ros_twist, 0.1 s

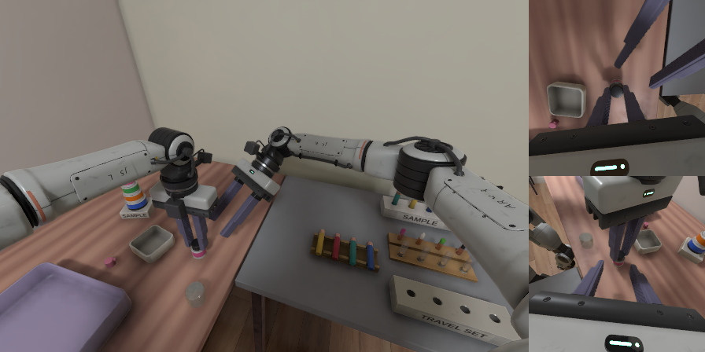R 548 -107 74, -14 75 -65, 98 19 1, 58. L 541 -42 46, 0 0 -100, -64 -76 0, 27. Base. Camera 148 -38 483, 74 -36 -56, -43 -90 0

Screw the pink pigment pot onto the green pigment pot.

right_twist: {linear: {x: -0.007, y: -0.010, z: 0.007}, angular: {x: -0.04, y: 0.01, z: -0.09}}
right_gripper: {position: 0.058}
left_twist: {linear: {x: 0.003, y: 0.003, z: 0.053}, angular: {x: 0.00, y: 0.00, z: 0.00}}
left_gripper: {position: 0.000}
cmd_vel: {linear: {x: 0.000, y: 0.000}, angular: {z: 0.00}}
